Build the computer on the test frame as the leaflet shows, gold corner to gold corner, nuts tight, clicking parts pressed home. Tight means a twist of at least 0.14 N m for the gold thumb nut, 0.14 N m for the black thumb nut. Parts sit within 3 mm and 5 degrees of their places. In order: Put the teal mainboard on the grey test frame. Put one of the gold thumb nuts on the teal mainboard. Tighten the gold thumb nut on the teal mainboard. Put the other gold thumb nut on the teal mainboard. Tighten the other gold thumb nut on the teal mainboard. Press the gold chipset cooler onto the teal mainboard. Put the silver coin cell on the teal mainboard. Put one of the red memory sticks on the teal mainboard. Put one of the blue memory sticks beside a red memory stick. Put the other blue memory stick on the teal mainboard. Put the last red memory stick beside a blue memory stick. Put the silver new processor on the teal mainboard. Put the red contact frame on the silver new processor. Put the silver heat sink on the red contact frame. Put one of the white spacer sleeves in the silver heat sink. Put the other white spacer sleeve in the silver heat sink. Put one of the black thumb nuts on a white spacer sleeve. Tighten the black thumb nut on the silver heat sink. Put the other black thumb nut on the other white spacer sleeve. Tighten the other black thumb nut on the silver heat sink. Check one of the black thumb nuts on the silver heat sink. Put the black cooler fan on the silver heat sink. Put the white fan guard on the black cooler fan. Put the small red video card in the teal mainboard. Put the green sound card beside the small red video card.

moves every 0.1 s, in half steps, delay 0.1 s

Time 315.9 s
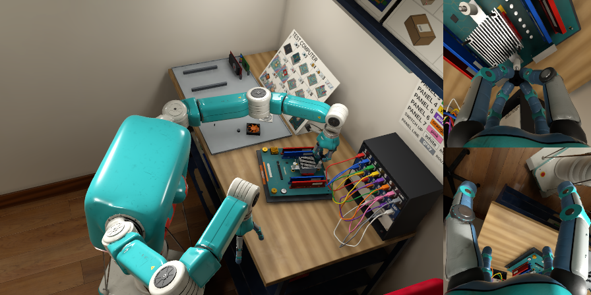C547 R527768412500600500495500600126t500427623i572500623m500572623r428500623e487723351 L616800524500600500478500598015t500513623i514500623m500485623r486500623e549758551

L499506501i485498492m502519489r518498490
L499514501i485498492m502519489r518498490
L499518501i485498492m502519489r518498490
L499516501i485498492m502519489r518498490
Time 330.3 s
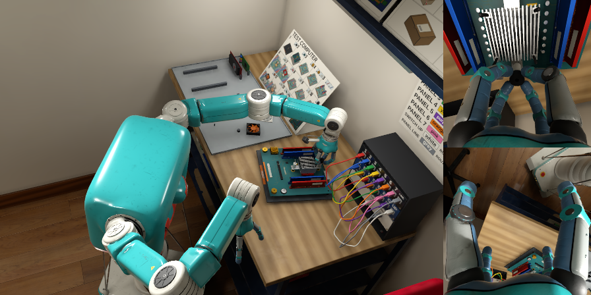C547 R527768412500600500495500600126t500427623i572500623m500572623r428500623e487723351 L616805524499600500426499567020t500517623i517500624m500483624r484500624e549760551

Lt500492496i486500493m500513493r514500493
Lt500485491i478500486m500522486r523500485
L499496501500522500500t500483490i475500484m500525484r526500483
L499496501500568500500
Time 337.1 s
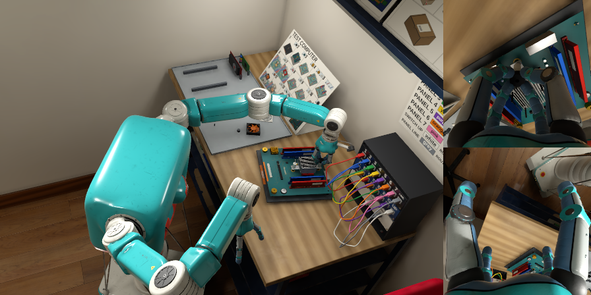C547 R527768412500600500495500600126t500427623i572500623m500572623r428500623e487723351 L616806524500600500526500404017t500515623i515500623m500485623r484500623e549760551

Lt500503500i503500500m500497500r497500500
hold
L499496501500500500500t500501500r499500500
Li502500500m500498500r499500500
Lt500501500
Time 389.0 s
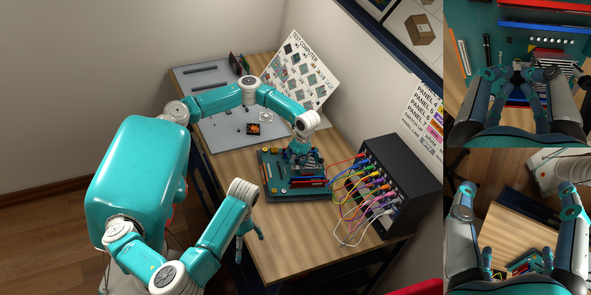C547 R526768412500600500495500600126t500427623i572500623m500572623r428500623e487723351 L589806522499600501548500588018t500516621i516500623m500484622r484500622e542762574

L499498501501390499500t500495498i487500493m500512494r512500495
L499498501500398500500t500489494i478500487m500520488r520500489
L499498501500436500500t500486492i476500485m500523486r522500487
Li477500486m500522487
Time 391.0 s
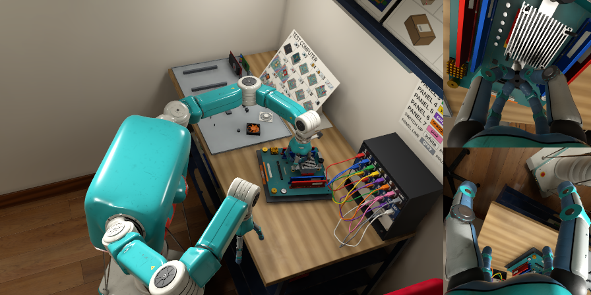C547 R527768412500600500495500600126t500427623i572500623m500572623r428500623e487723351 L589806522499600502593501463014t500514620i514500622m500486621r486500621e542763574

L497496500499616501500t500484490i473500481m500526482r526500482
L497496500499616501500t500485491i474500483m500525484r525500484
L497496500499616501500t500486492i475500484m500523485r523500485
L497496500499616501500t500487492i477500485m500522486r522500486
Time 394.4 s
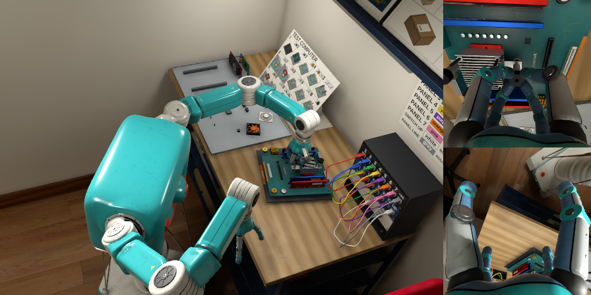C547 R526768412500600500495500600126t500427623i572500623m500572623r428500623e487722351 L589806522499600501447500415016t500515621i515500622m500485622r486500621e542764574

Lt500489494i479500487m500520488r519500489
Lt500488493i478500486m500521487r520500488
L499496501500506500500t500490494i480500488m500518489r517500490
L499496501500532500500t500488493i477500486m500521487r520500488
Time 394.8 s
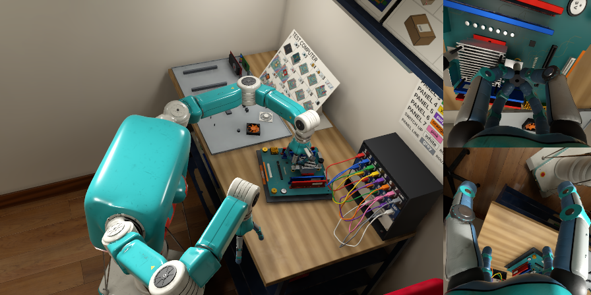C547 R527768412500600500495500600126t500427623i572500623m500572623r428500623e487722351 L589806522499600500456500410015t500514621i514500622m500486621r486500621e542764574

L499496501500558500500t500486492i475500484m500523485r522500486
L499498501500572500500t500484490i472500480m500526482r525500483
L499498501500570500500t500481488i469500477m500528479r528500480
L499496501500544500500t500480487i468500475m500530477r529500478
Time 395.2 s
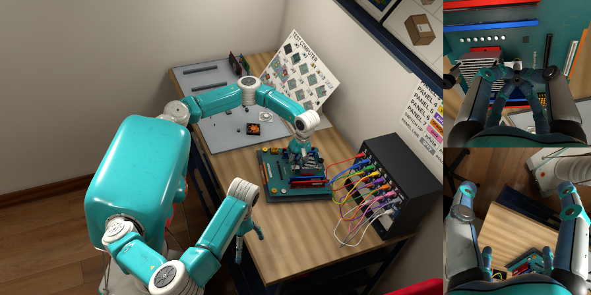C547 R526768412500600500495500600126t500427623i572500623m500572623r428500623e487722351 L589806522500600501426500432014t500514621i514500622m500486621r486500621e542764574

Lt500483489i471500478m500527480r526500481
Lt500481487i468500475m500530477r529500478
hold
Lt500485491i475500483m500524484r523500485
Lt500495498i490500496m500509496r508500496
Lt500501500i501500500m500499500r499500500
hold
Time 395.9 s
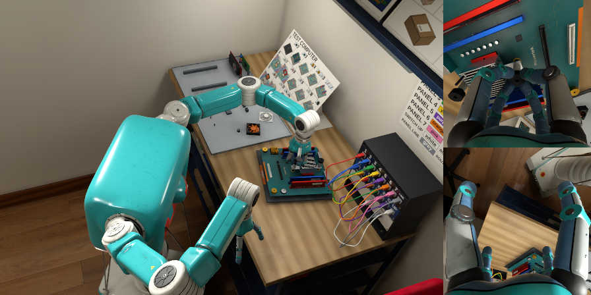C547 R526768412500600500495500600126t500427623i572500623m500572623r428500623e487722351 L590806522500600501415500448016t500515621i515500622m500486622r486500621e542764574

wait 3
L497498500t500497499i491500496m500507497r506500498
L499500499t500490495i481500490m500517491r516500492
Lt500486492i475500485m500523486r522500487
L497498500i477500486
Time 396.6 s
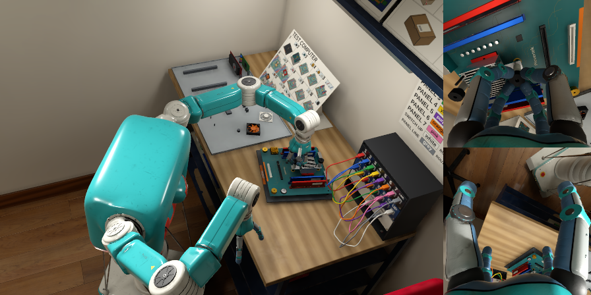C547 R527768412500600500495500600126t500427623i572500623m500572623r428500623e487722351 L590806522500600501415500448015t500515621i514500622m500486621r486500621e542764574

Lm500521487
Lt500487493
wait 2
L497498500500534500500
L497498500500568500500
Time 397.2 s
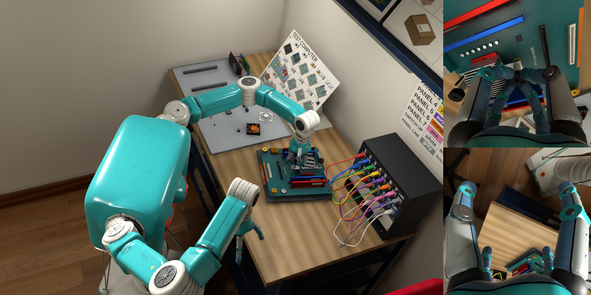C547 R527768412500600500495500600126t500427623i572500623m500572623r428500623e487722351 L590806522500600501413500451015t500514620i514500622m500486621r486500621e542764574

L497498500500578500500
L497498500499572501500t500485491i475500483m500524484r524500484
L497498500499544501500t500483489i472500480m500527481r527500481
L497498500500516500500t500481488i469500477m500530478r529500478
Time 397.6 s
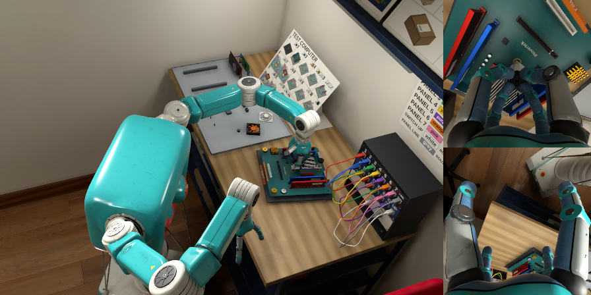C547 R527768412500600500495500600126t500427623i572500623m500572623r428500623e487722351 L590806522499600500400499502014t500514620i514500622m500486621r486500621e542764574

hold
Lm500529478
L497496500500504500500
L497496500500538500500
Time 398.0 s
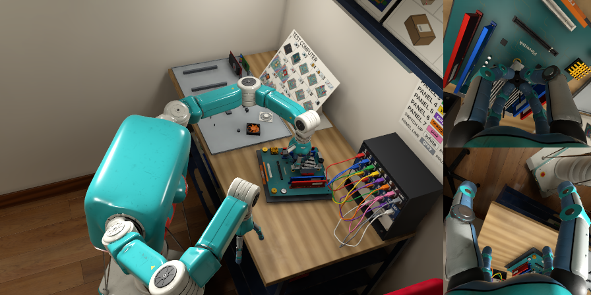C547 R527768412500600500495500600126t500427623i572500623m500572623r428500623e487722351 L590806522499600501400499506014t500514620i514500621m500487621r487500620e542764574

L497496500500574500500
L497498500500588500500
L497498500500584500500
L497496500500554500500
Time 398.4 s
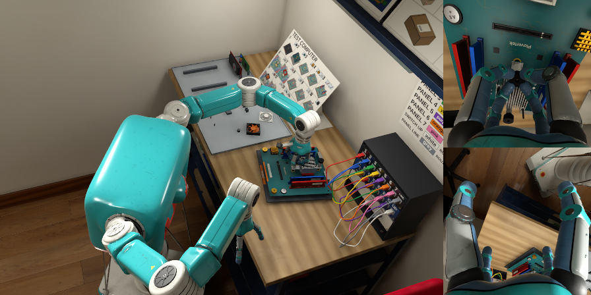C547 R527768412500600500495500600126t500427623i572500623m500572623r428500623e487722351 L590806522499600501417499556014t500514620i514500621m500486621r487500621e542764574

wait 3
Lt500490494i483500490m500517490r516500490
Lt500501500i499500500m500501500r501500500
Lt500501500i501500500m500499500r499500500
Lt500502500i502500500m500497500r498500500
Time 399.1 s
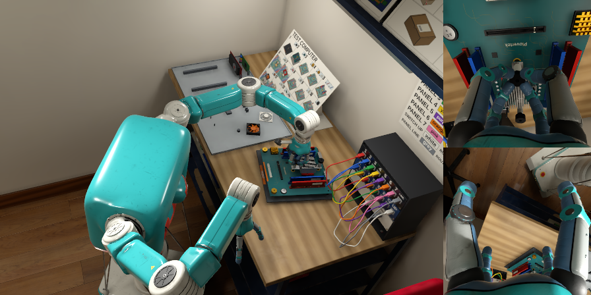C547 R526768412500600500495500600126t500427623i572500623m500572623r428500623e487722351 L589806521500600501427499568016t500515621i515500622m500486622r485500622e542764574

Li502500499
hold
Li501500500r499500499
Lt500499500m500498500r499500499
L499496501t500501500i502500500m500495500r496500499
L499490501i502500500r496500500
L500488503500474500500m500494500r496500500
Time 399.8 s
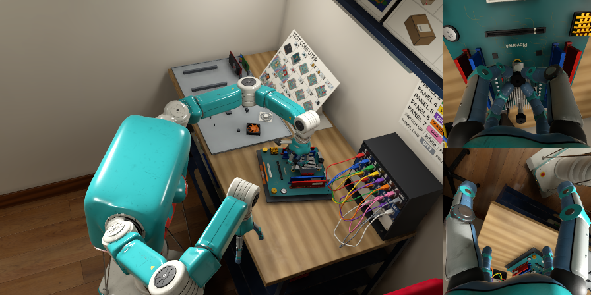C547 R526768412500600500495500600126t500427623i572500623m500572623r428500623e487722351 L589806521499600501427499569020t500517621i518500622m500483621r483500621e542764574

L500492503500428500500
L500496500500398500500r499500500
L499496499500390500500t500502501i503500501m500498501r499500501
L497496500500388500500t500504502i504500501m500498502r498500502
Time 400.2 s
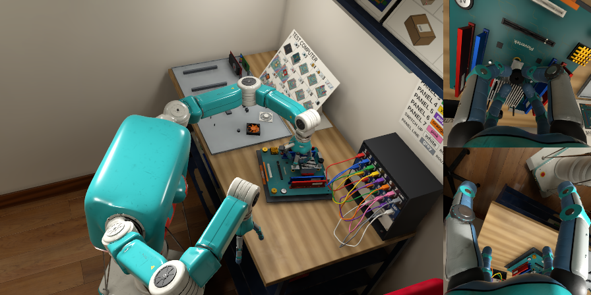C547 R527768412500600500495500600126t500427623i572500623m500572623r428500623e487722351 L590805522499600501402499519026t500518621i519500622m500479621r480500621e542764574

L497496500500386500500t500505502i504500501r497500502
L499498501500386500500t500504501i503500501m500499501
L500498500501388499500r498500501
L497496500501388499500m500499500
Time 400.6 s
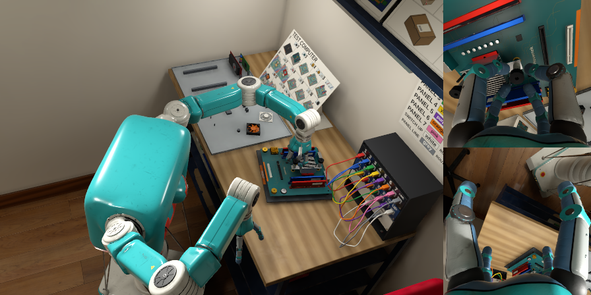C547 R527768412500600500495500600126t500427623i572500623m500572623r428500623e487722351 L589805522499600501422500437033t500523623i523500623m500477623r477500623e542764574

L497498503501386499500r499500500
L500500503500386500500i503500501
L500498500500388500500t500501500
L499496499500386500500i501500500
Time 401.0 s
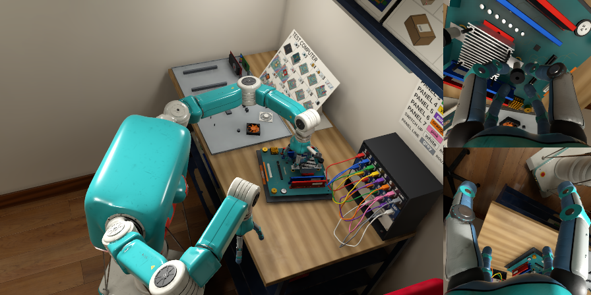C547 R527768412500600500495500600126t500427623i572500623m500572623r428500623e487722351 L589805522499600501496501400034t500523623i524500623m500476623r476500623e542763574

L497496500501386499500
L497496500501388499500e500492500
L499496499501388499500
L499498501500386500500i499500500m500501500r501500500
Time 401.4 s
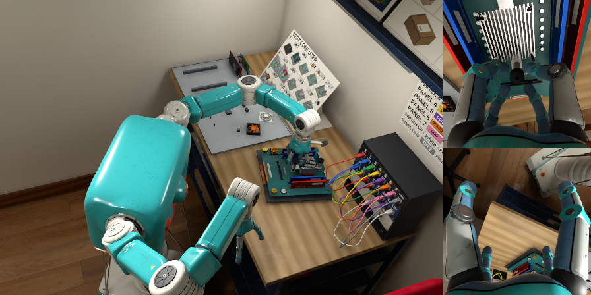C547 R527768412500600500495500600126t500427623i572500623m500572623r428500623e487723351 L589804521500600501573501432035t500524623i523500623m500476623r476500623e542763574

L499500501500386500500t500493498i490500496m500510496r511500496
L499498501501388499500t500484493i477500489m500523489r523500489
L499496499501388499500t500499501i499500501m500501501r501500501
L497496500500386500500t500500501i499500501m500501501r501500501
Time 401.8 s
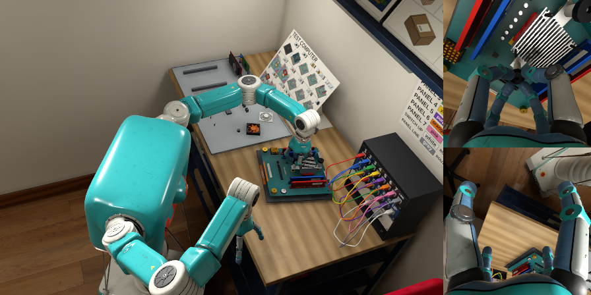C547 R527768412500600500495500600126t500427623i572500623m500572623r428500623e487723351 L589805521500600501599500512013t500514619i513500619m500488618r487500619e542762574

L499498501500386500500t500506503i508500504m500491504r491500504
L499498501501388499500t500503501i508500503m500494502
L499498501501388499500t500503501m500495502r493500502
L500496500500388500500t500501501i502500501r497500501
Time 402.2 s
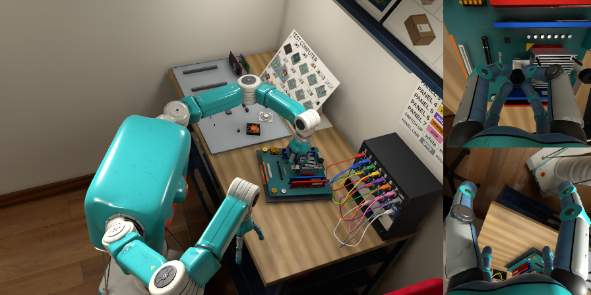C547 R526768412500600500495500600126t500427623i572500623m500572623r428500623e487723351 L589805522500600501556499583026t500520622i520500623m500480622r481500622e542762574

L500498500500388500500
L497496500500412500500
L497496500500458500500r501500500
hold
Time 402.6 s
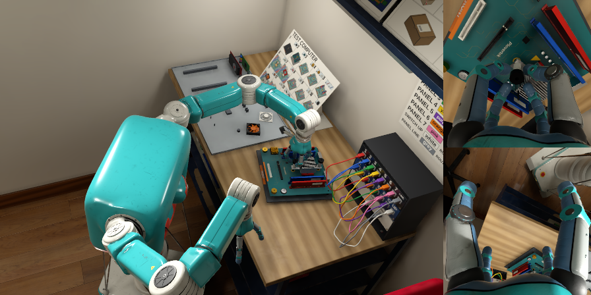C547 R527768412500600500495500600126t500427623i572500623m500572623r428500623e487723351 L589805522499600501488499599028t500521623i521500624m500479623r478500623e542762574

hold
hold
L497502500
L497506500t500496500i495500499m500504500r504500500
Lt500495500i494500499r505500500
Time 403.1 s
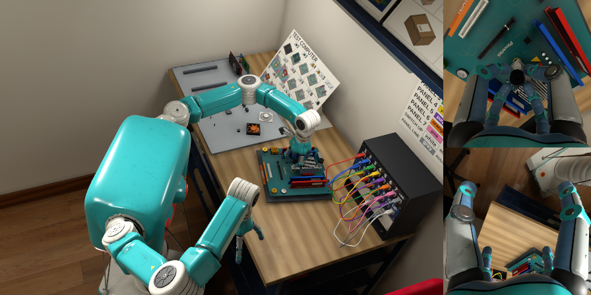C547 R526768412500600500495500600126t500427623i572500623m500572623r428500623e487723351 L589805522499600501487499599028t500520623i521500624m500479623r479500623e542762574

Lt500495500m500505500r505500500
Lt500495500i495500500m500505500r505500500
Lt500495500m500505500r505500500
Lt500499499i499500500m500501499r502500499
